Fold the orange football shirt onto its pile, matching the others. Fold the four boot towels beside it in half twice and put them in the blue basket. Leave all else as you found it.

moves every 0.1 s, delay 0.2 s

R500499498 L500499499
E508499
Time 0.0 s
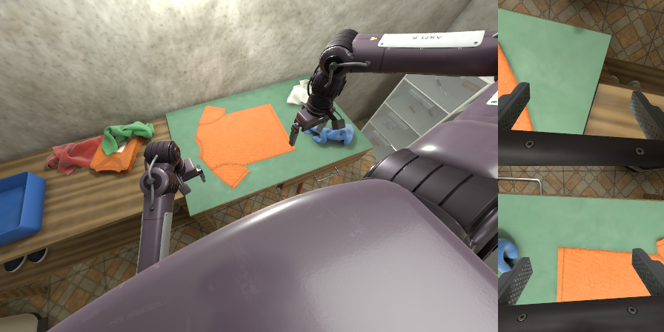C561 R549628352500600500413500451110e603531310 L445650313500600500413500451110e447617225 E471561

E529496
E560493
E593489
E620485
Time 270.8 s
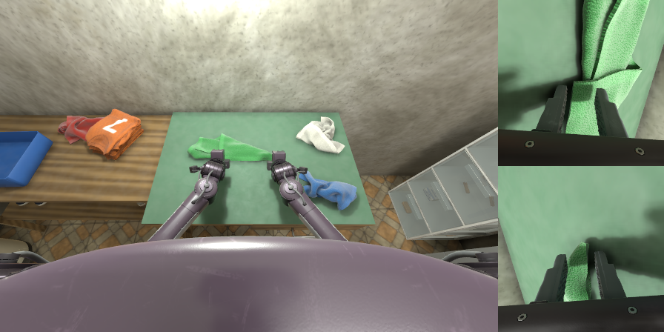C560 R528674361499571570501570429030e567618244 L469674364499570571499429570030e431618246 E500560

R500502508 L500501508
R501502508 L500501507
R501502508501500500492 L500502507500500500490
L500502504
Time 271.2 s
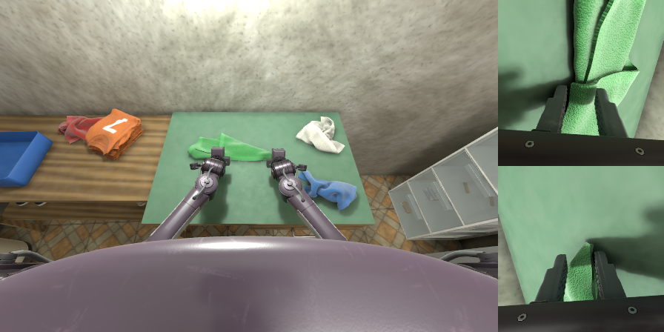C560 R528674365499571570501570429030e565618246 L469674367499571571499429571030e432618248 E500560

R500504501500500500484 L500503501501500500490
R500505499 L500504498
R500505498501500500483 L500503496500500500490
R500501497 L500503495500500500490
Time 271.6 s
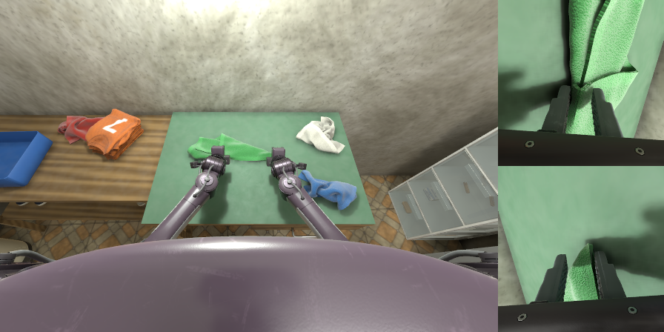C560 R528675364499572570501570428014e565618246 L468674366499570571499429570020e432618247 E500560

R500501496501500500495 L500504494499500500490
R500502495500500500495 L500505494
L500502496500500500494
L500501496500500500495
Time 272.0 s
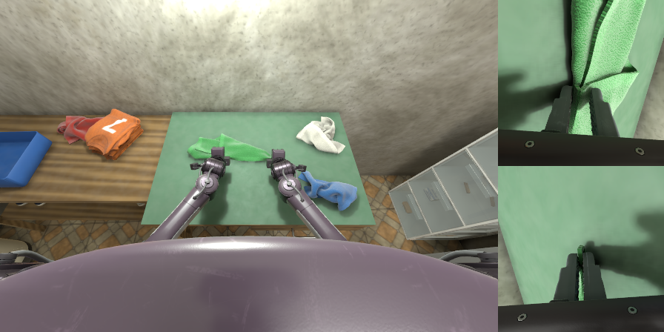C560 R528676363499571571501571429005e565618244 L468675365499570571499429570010e432618246 E500560

hold
R500499498500500500490
hold
hold
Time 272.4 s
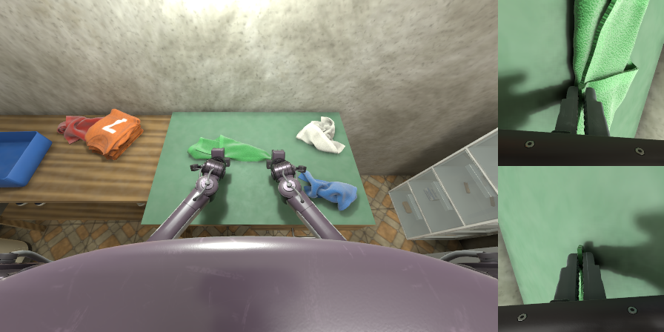C560 R528676363499571571501571429004e566618244 L469675365499570572499428570006e432618246 E500560

hold
Re505498505
R500499500e517495512
Re525493518
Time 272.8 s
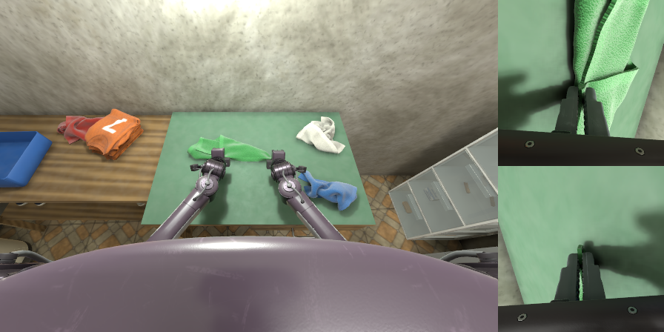C560 R528676363499571571501571429004e567618244 L469675365499570572499428570006e432618246 E500560

Re527491519
Re525489520
Re523488521
R500499499e519488519 L499500497
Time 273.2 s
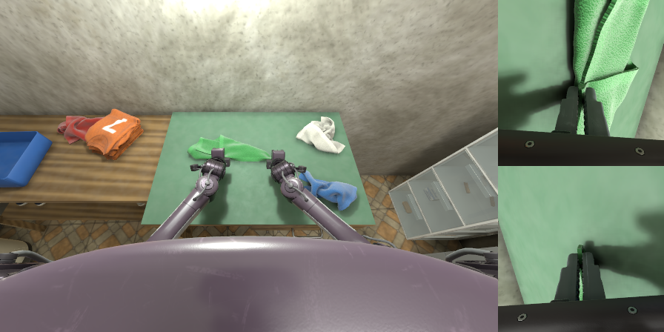C560 R528676363499570571500571430004e578614252 L468675365499570572499428570006e432618246 E500560

R499493499e512492512 L498495496
R497486498 L497488494
R496481498501499500500 L496483493500500500490e497500493
R496478497 L495479494e497500493
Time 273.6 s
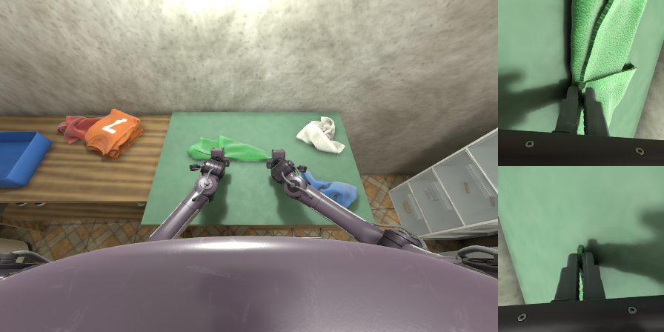C560 R527672362499571571501571429004e584610257 L468672363499570571499429570006e431618244 E500560

R497476498501500500500 L496477494
R497475498501500500500 L496475494501500500500
R497473498502500499500 L496474494
R498472498502500499500 L497472495502500500500
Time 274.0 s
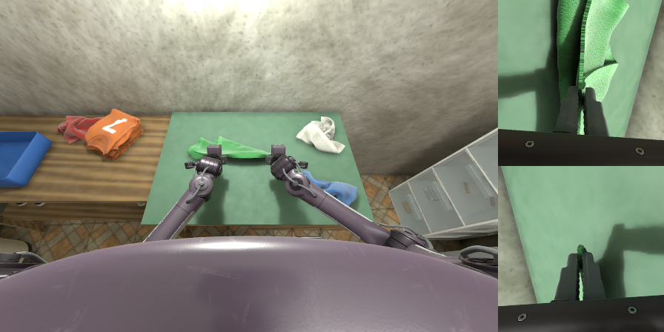C560 R526661362499569572501572431004e587609256 L466662361500570572499428570005e428618241 E500560

R499470498503500500500 L499470496503499501500
R499469497504500500500 L500469496504499501500
R500468497504500500500 L500467496505500500500
R500466497504500500500 L500466496505500500500
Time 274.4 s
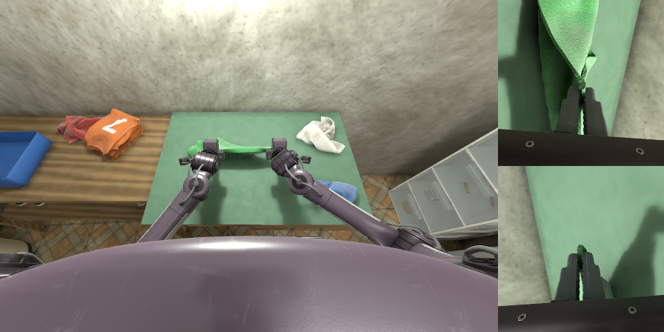C560 R525650361499567575501575433004e590608257 L465650359498567574499426567005e424617240 E500560

R500465497505500500500 L500466496505500500500e495499501
R500465497505500500500 L500465497505500500500
R500465496505500500500 L500464497505500500500
R500464496505500500500 L500464497505500500500
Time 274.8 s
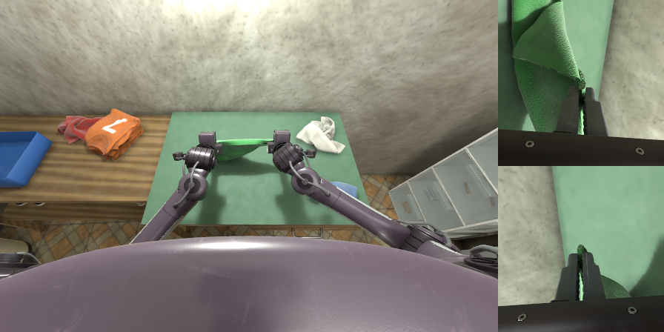C560 R525635360499562579501579438004e594604259 L466635358499562578499422562005e421616240 E500560

R500464496505500499500 L500464497505500500500
R500464496505500500500 L499464497506500500500
R500465495505500500500 L500464496505500500500
R500465495505500500500 L500464495505500501500e492494517
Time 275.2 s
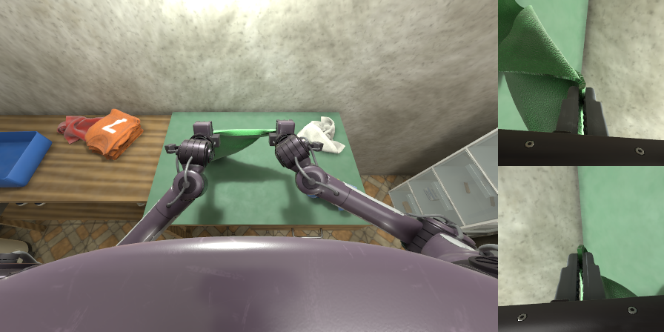C560 R525617358498555583501583445004e598600263 L465618357499556583499417556005e416614244 E500560

R500465495505500500500 L500465495505500500500
R500467495505500500500 L500467496505500500500
R500467495504500500500 L500467496505500500500
R500468495504500500500 L500467495505500500500
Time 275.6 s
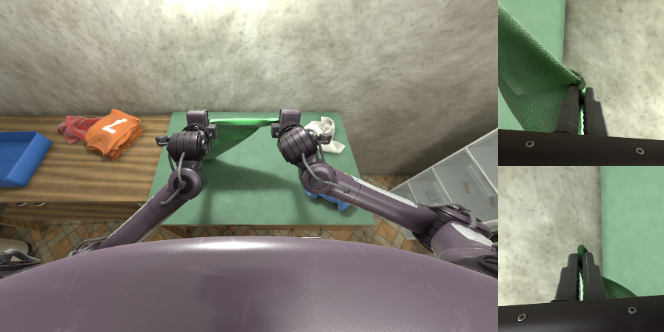C560 R526602356498549587501587451004e602593269 L465603355499550586500414550005e412611252 E500560

R500469495505501500500 L501468495505500500500
R499471495505500500500 L501470495505500501500
R499473496504500499500 L501473495504500501500e478455550
R499476495503500499500 L501475495503500500500e474441548
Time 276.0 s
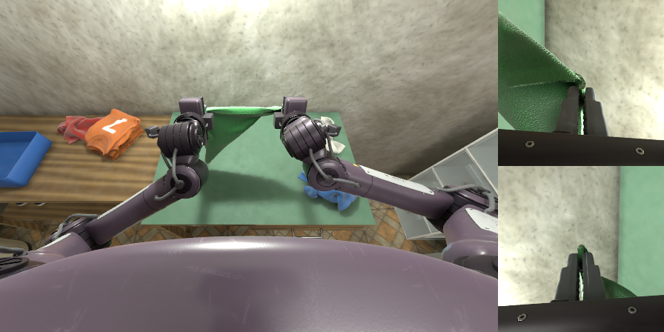C560 R526591355498544590501590456004e606585275 L466591354499545589500411545005e405601267 E500560

R500476495503500500500 L499476496503499499500e475442534
R499479495503500500500 L499476494503499500500e481455518
R499479495503500500500 L501478493503500500500e487472507
R500482496503500500500 L502481494503500500500e492486500
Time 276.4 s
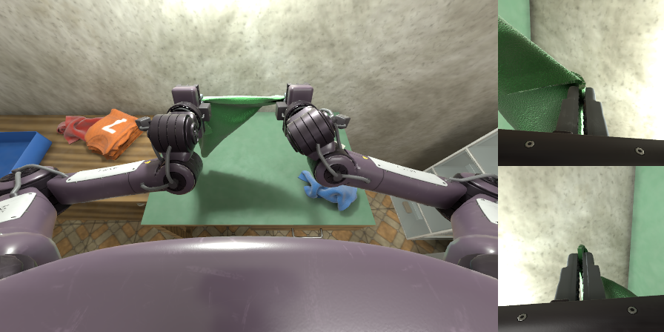C560 R526581353499540592501592460004e607579278 L465581352498541591500409541005e393576282 E500560

R500489497 L502488496e497495499
L502494497e501501500
Le502503500
L500499499502500500500
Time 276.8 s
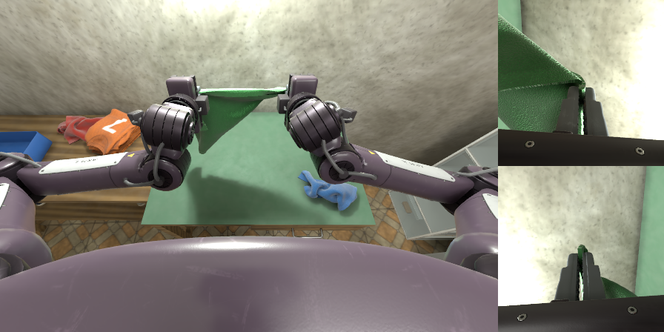C560 R526576353499538592501592462004e607578280 L465576351499540592499408540005e391571283 E500560

R500499498
hold
hold
L501499498
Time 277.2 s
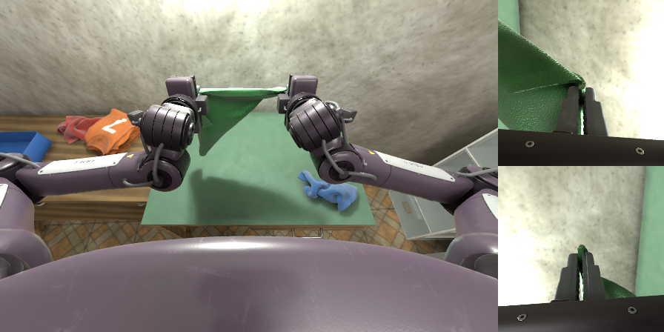C560 R526576353498538592501592462004e607578280 L465576351499539592499408539005e390571282 E500560

hold
hold
hold
hold
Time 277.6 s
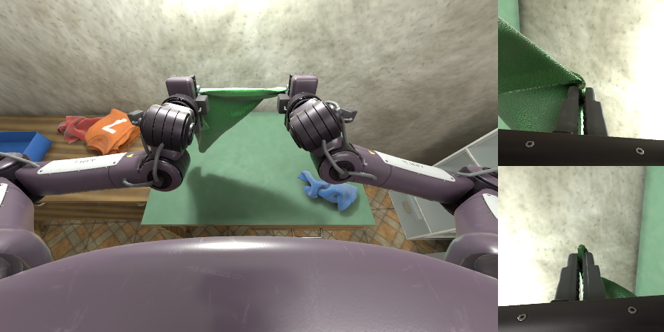C560 R526576353499538592501592462004e607578280 L465576351499539592499408539005e390571282 E500560

hold
hold
hold
hold
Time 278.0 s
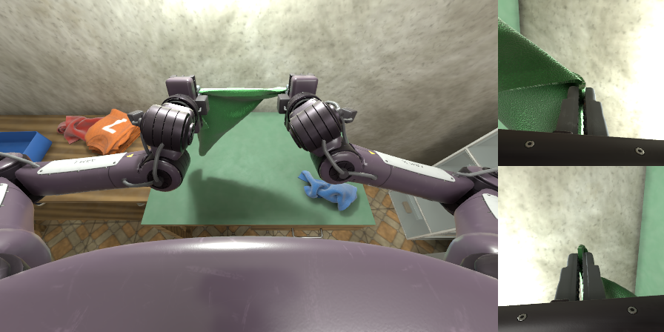C560 R526576353499538592501592462004e607578280 L465576351499539592499408539005e390571282 E500560

hold
hold
hold
hold
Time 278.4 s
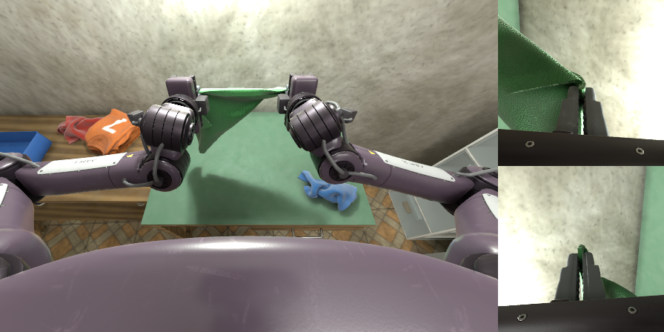C560 R526576353499538592501592462004e607578280 L465576351499539592499408539005e390571282 E500560

hold
hold
hold
hold
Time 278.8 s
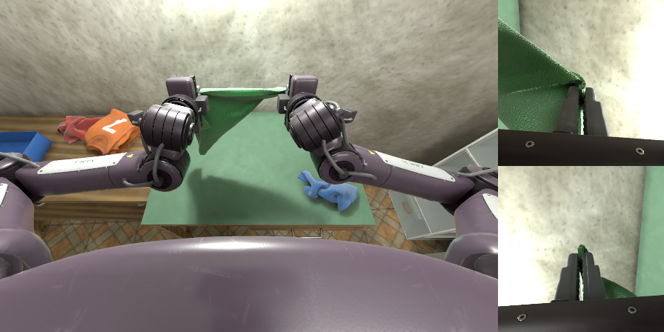C560 R526576353499538592501592462004e607578280 L465576351499539592499408539005e390571282 E500560

hold
hold
hold
hold
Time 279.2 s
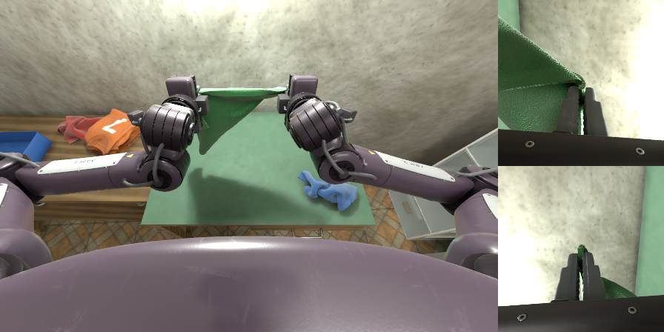C560 R526576353499538592501592462004e607578280 L465576351499539592499408539005e390571282 E500560

hold
hold
hold
hold
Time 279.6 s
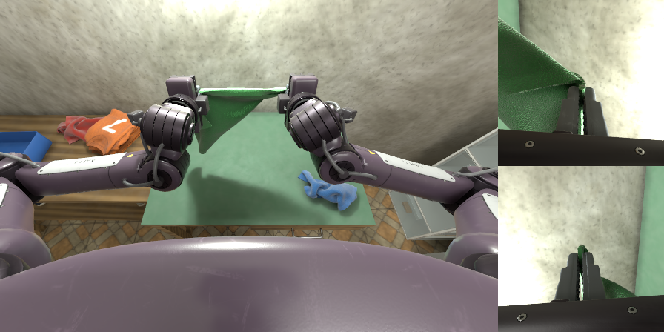C560 R526576353499538592501592462004e607578280 L465576351499539592499408539005e390571282 E500560

hold
hold
hold
hold
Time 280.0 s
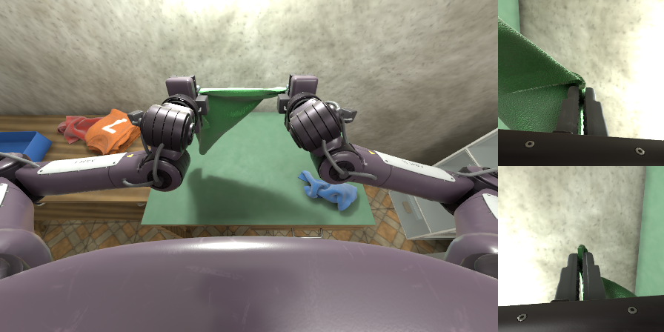C560 R526576353499538592501592462004e607578280 L465576351499539592499408539005e390571282 E500560

hold
hold
R499506506 L502505506
R499512513500500500500 L503511513500501500500
R500516516499500500500 L502514516
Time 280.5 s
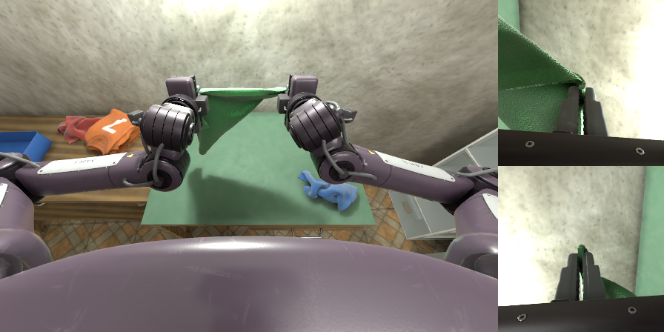C560 R526577354499538592501592462004e607579280 L466577353499539592500408539005e392574282 E500560

R500516516499500500500 L499516517500499500500
R500518515499501500500 L498518516500499500500
R500521515499501500500 L499520516499500500500
R499523514498500500500 L500522514499500500500e531527472
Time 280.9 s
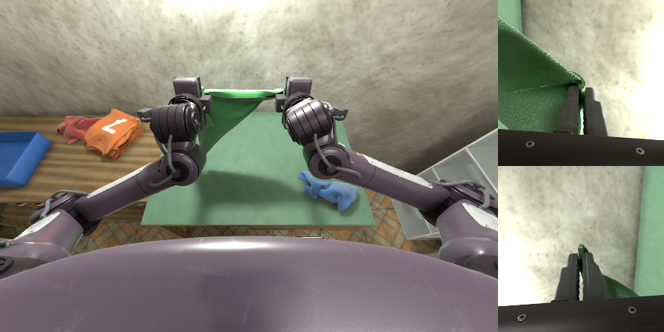C560 R525584362499540592501592460004e600590276 L466585361499541591499409541005e409604267 E500560

R499525511498500500500 L501524511e524518479
R499527505498500500500 L501526506499500500500e515512480
R499528500498500500500 L501527500e509508481
R500530494498500500500 L501528494499500500500
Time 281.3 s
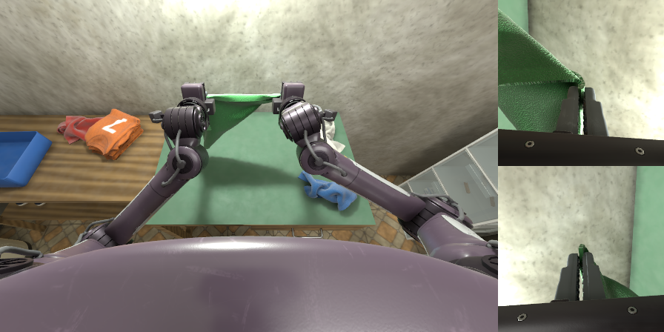C560 R525594367499543590501590457004e596597271 L466594366499543590499410543005e419612257 E500560

R500531489498500500500e500507488 L500531489498500500500
R500532484497500500500e502505488 L500532485497500500500
R499533481497500500500 L500533482497500500500
R500534479497500500500 L501534479498500500500
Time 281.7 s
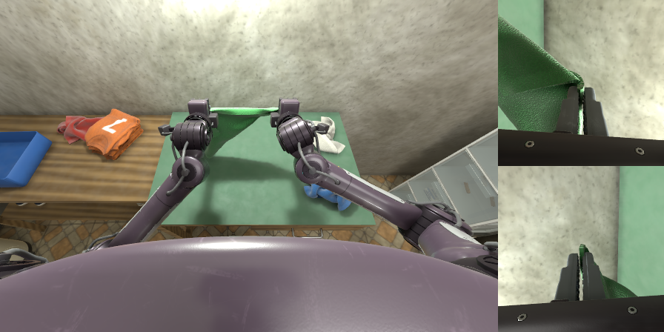C560 R525608364499546589500589454004e597599266 L466608363499546589499411546005e419614247 E500560

R500535476497500500500 L501535476498500500500
R500535475497500500500 L500535475497500500500
R500535476497500500500 L500534476497500500500
R500534477497500500500 L500534477497500500500e497498479
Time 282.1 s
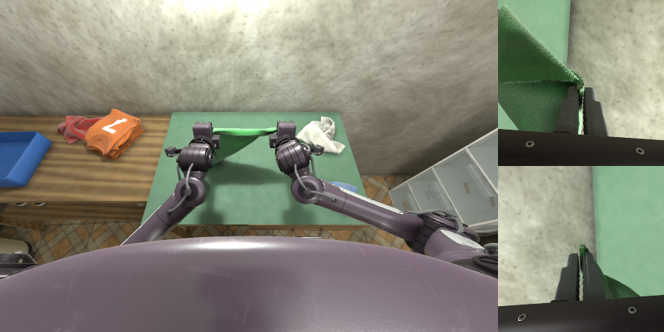C560 R526623355499550587500587450004e599599262 L466624354499550587499413550005e415614237 E500560

R500533478497500500500 L500533479497500500500e498498480
R500532479 L500532480
R499532480498500500500 L500532480498500500500
R499531481 L501530480
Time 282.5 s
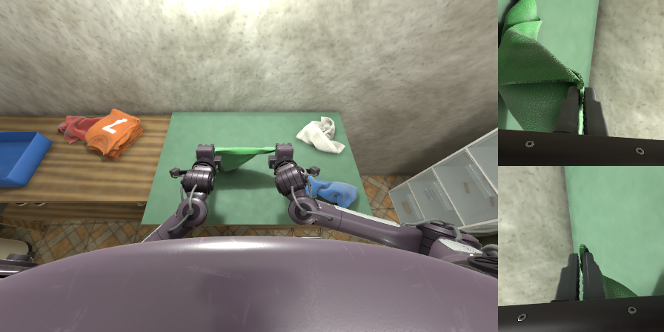C560 R526639346499553585500585447004e599602257 L466639345499553585499415553005e414613229 E500560

R500529481498500500500 L500529481
R500528481 L500528482498500500500
R500526482 L500527482
R500525482499500499500 L500526483
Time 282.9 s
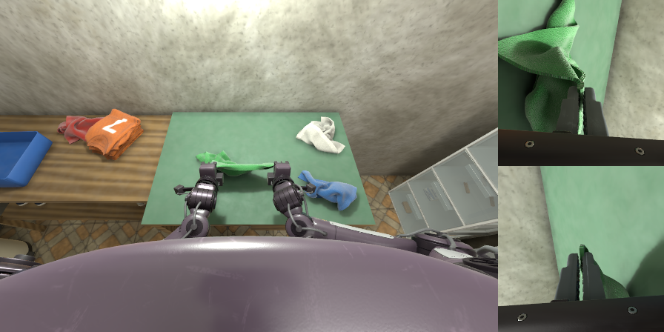C560 R526654337499555583500583445004e598604253 L466654336499555584499416555005e413612223 E500560

R500523484498500500500 L500523484499500500500
R500522485498500500500 L500521484498500500500
R500520485e497503497 L500520485
R500518487499500500500 L500518487499500500500
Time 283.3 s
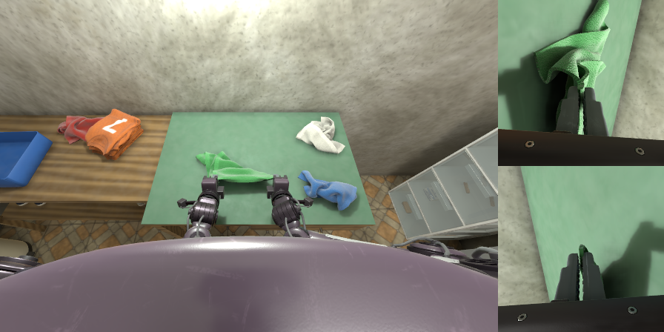C560 R526664331499556583501583444004e596606250 L466664330499556583499417556005e413611220 E500560

R500515489 L500516489
R500509492 L500509493499500500500
R500503496 L500503497
L500500499
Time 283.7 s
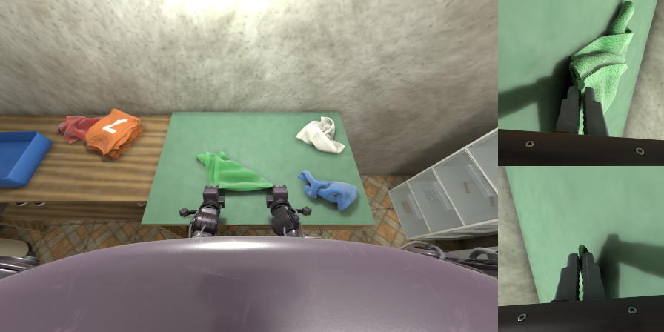C560 R526671325499557582501582443004e595607248 L466671325499557582499418557005e414611218 E500560

hold
L500499499500500500510
L500498500500500500505
L500498500500500500511
L500497501
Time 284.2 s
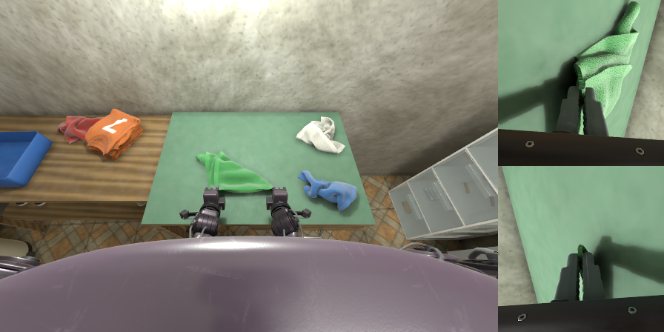C560 R526672325499557582501582443004e595607248 L466671324499557582499418557005e414611218 E500560

L500497501
hold
hold
hold
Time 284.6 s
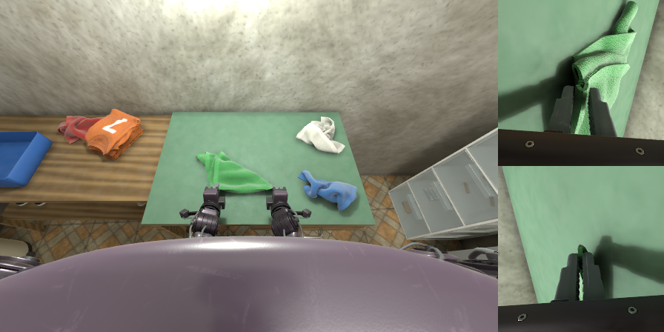C560 R526672325499557582501582443004e595607248 L466671325499557582499418557016e414611218 E500560

hold
L500496493498500500514
L500494486495500500500
L500493486493500500500
L499492489492500500500
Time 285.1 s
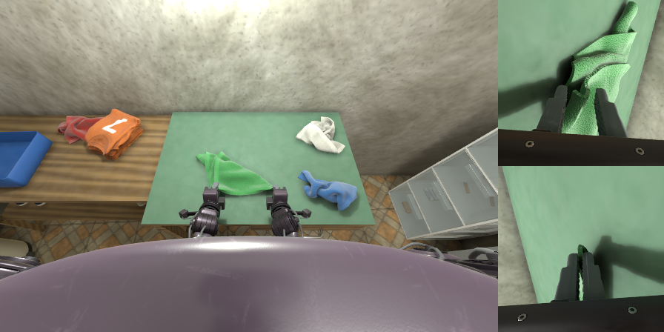C560 R526672325499557582501582443004e595607248 L466669322499560580499420560030e412610217 E500560

L498491493492500500500
L496491496491500500500
L495491497490500500500
L494491497490500500500
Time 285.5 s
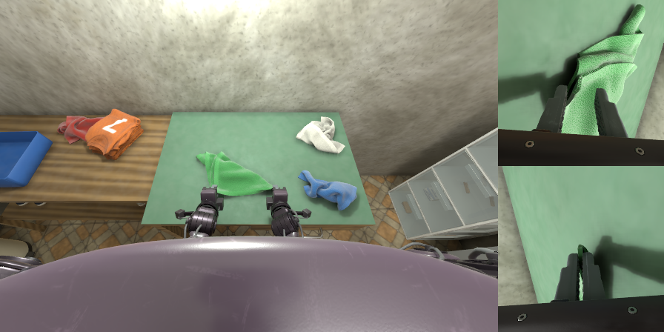C560 R526672325499557582501582443004e595607248 L465665319499572570499430572030e411609216 E500560

L494491497489500500500
L493491497489499500500
L493491497490499500500
L493492498491500499500
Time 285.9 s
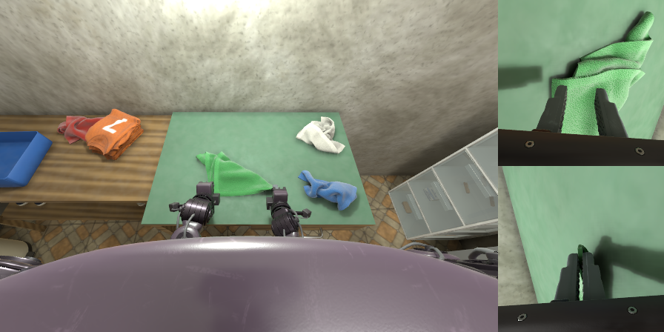C560 R526672325499557582501582443004e595607248 L463662318499581559499441581030e409608217 E500560

L493493498491501499500
L492494497492500500500
L493494498493500500500
L494496499494500500500
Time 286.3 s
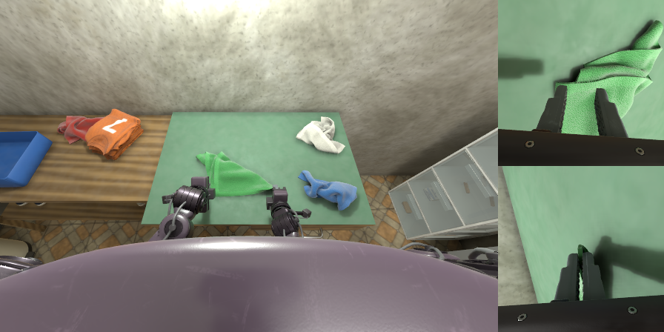C560 R526672325499557582501582443004e595607248 L459659317499588547499453588030e414610214 E500560

L496498499
hold
L500499499500500500500
L500499499
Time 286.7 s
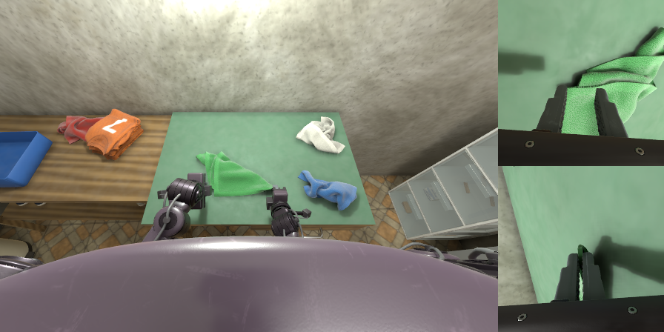C560 R526672325499557582501582443004e595607248 L457658317499591542499458591030e419611213 E500560

L501499499500500500497
L503500500498500500497
L506500502496500500500
L508501502495500500500
L509503502494500500500
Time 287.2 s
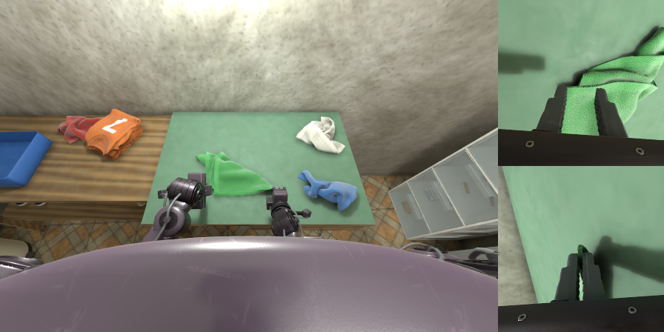C560 R526672325499557582501582443004e595607248 L458658317499592540499460592027e421612215 E500560

L509504502493500500500
L509505502492500500500
L509506502492500500500
L509507502492500500500
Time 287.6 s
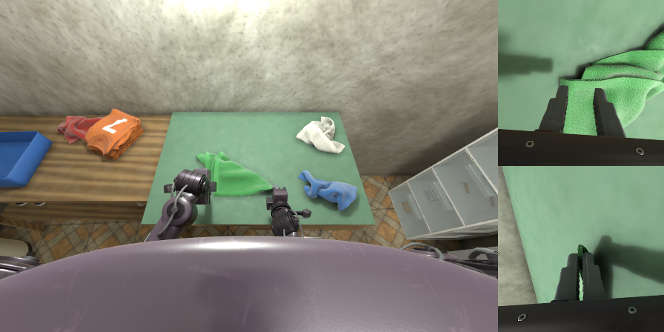C560 R526672325499557582501582443004e595607248 L463660319499596530499470596027e426616221 E500560

L507509501492500500500
L506510500492500500500
L505510499491500500500
L503510499492500499500
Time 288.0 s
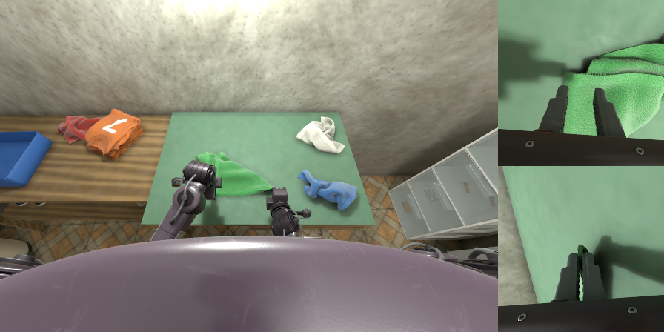C560 R526672325499557582501582443004e595607248 L466664320499598517499483598027e432618227 E500560

L502511498494500499500
L501512498496500500500
L499514499
L499515499
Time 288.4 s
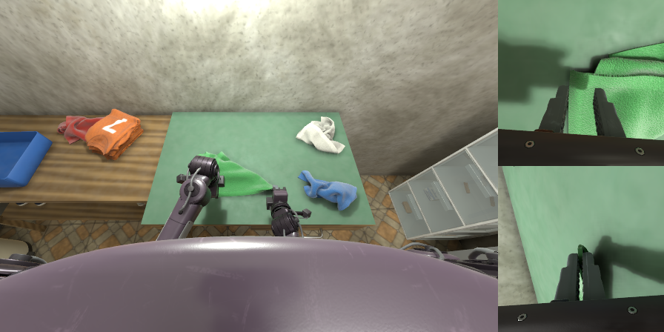C560 R526672325499557582501582443004e595607248 L467669319500600508499492600027e437619230 E500560

L500514499500500500500
L500512499
L500507499
hold
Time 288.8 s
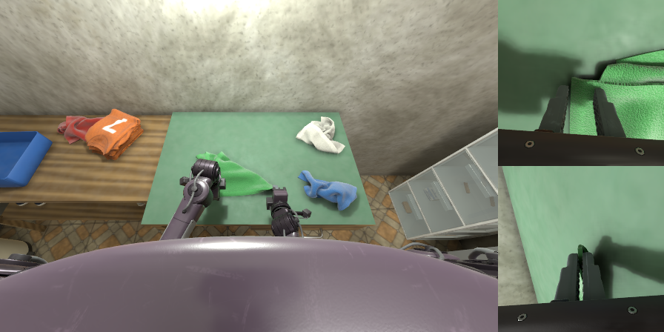C560 R526672325499557582501582443004e595607248 L467676319500600507499493600027e439619230 E500560

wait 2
L499500499
L499501499
L500502499
hold
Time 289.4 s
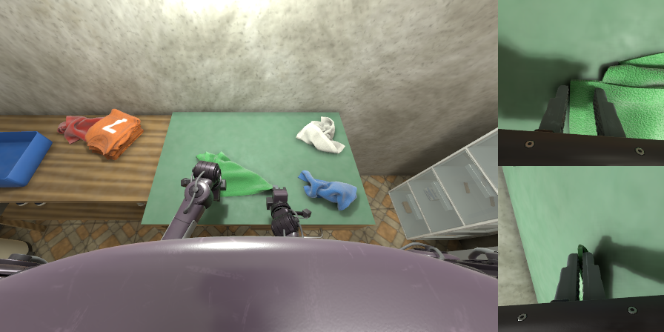C560 R526672325499557582501582443004e595607248 L467676319500600507499493600027e439619230 E500560

L500501499
hold
L499502500500500500494
L499502501
L500501502499500500490
L500502502
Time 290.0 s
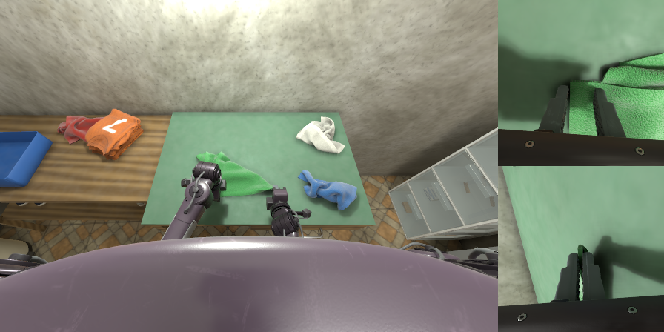C560 R526672325499557582501582443004e595607248 L467677320500600507499493600027e439619230 E500560

L499502503500500500490
L499502501500500500493
L500502501500500500492
L500503501
